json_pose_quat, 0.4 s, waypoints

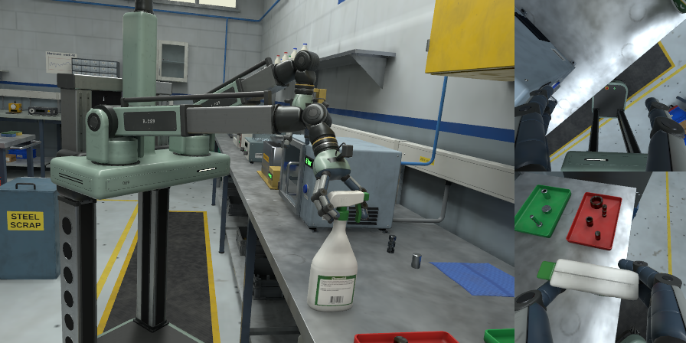R 828 -142 222, 53 -32 -78, -49 -87 2, 65, tips 0 -49 145, 12 33 145, -12 33 145. L 535 152 325, 0 0 -100, 0 -100 0, 126, tips 0 75 145, 12 -74 147, -12 -74 147. Camera 1132 -914 457, -56 80 -19, 81 58 7
{"right": {"position": [0.828, -0.142, 0.222], "rotation": [0.094, 0.914, -0.237, 0.315], "gripper": 0.065, "thumb": [0.000, -0.049, 0.145], "index": [0.012, 0.033, 0.145], "middle": [-0.012, 0.033, 0.145]}, "left": {"position": [0.535, 0.152, 0.325], "rotation": [0.000, -1.000, 0.000, 0.000], "gripper": 0.126, "thumb": [0.000, 0.075, 0.145], "index": [0.012, -0.074, 0.147], "middle": [-0.012, -0.074, 0.147]}}

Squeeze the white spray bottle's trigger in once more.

{"right": {"position": [0.828, -0.140, 0.224], "rotation": [0.081, 0.913, -0.242, 0.318], "gripper": 0.101, "thumb": [0.000, -0.057, 0.146], "index": [0.012, 0.056, 0.147], "middle": [-0.012, 0.059, 0.147]}}
